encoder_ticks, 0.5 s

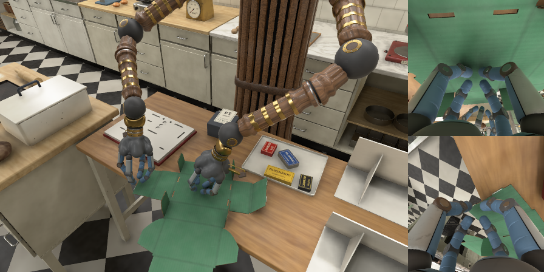R joints 52 64 -106 84 52 -54 -58, 790 -291 41, 37 8 -93, -23 97 -1, 30, tips 0 -25 179, 25 0 179, 0 24 179, -25 0 179. L joints 20 76 -121 79 82 -35 -60, 718 -45 24, 14 -35 -92, 59 78 -21, 26, tips 0 21 177, 21 -2 177, 0 -25 179, -25 0 179. Torso joints 518. Base. Camera 1333 276 863, -69 -33 -65, -41 91 -3
2641,2778,846,3003,2643,1434,1385,30,0,-25,179,25,0,179,0,24,179,-25,0,179,2272,2913,669,2944,2978,1652,1364,26,0,21,177,21,-2,177,0,-25,179,-25,0,179,518,0,0,2048

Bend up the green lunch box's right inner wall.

2609,2788,855,2936,2691,1461,1330,30,0,-25,179,25,0,179,0,25,179,-26,0,179,2270,2903,668,2934,2985,1655,1355,34,0,29,181,29,3,182,0,-26,179,-25,0,179,518,0,0,2048
